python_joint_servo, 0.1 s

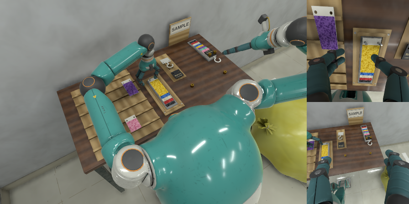R joints 126 142 -30 143 -51 100 -39, 219 -358 330, 67 -15 -73, -18 -98 4, 126, tips 0 -75 146, 12 74 147, -12 74 147. L joints 112 27 -69 82 -87 96 -13, 474 -63 76, -1 1 -100, -4 -100 -1, 64, tips 0 41 145, 12 -40 147, -12 -40 147. Torso joints 429. Base. Camera -96 240 811, 49 -28 -83, -53 -85 -3
right.servo_j([2.198, 2.477, -0.529, 2.493, -0.886, 1.743, -0.689])
right.gripper.move(0.126)
right.move_thumb(0.000, -0.075, 0.146)
right.move_index(0.012, 0.074, 0.147)
right.move_middle(-0.012, 0.074, 0.147)
left.servo_j([1.957, 0.465, -1.212, 1.426, -1.516, 1.675, -0.230])
left.gripper.move(0.064)
left.move_thumb(0.000, 0.041, 0.145)
left.move_index(0.012, -0.040, 0.147)
left.move_middle(-0.012, -0.040, 0.147)
torso.move(0.429)
base.move(0.000, 0.000, 0.000)

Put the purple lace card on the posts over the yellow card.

left.servo_j([1.928, 0.557, -1.206, 1.440, -1.517, 1.680, -0.317])
